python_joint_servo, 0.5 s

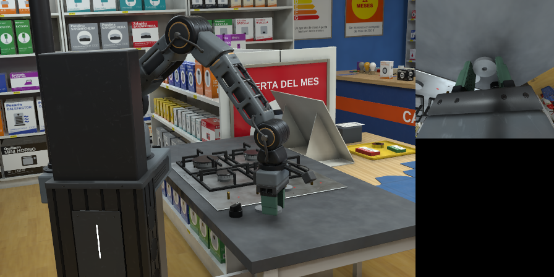R joints 114 46 97 0 37 -4, -133 -440 34, 0 0 -100, -94 34 0, 42. Torso joints 574. Base. Camera -1248 -454 470, 96 15 -22, 14 -99 -5
arm.servo_j([1.986, 0.802, 1.698, 0.004, 0.639, -0.075])
arm.gripper.move(0.042)
torso.move(0.574)
base.move(0.000, 0.000, 0.000)

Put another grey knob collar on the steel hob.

arm.servo_j([1.890, 0.498, 2.096, 0.001, 0.553, 0.011])
arm.gripper.move(0.030)
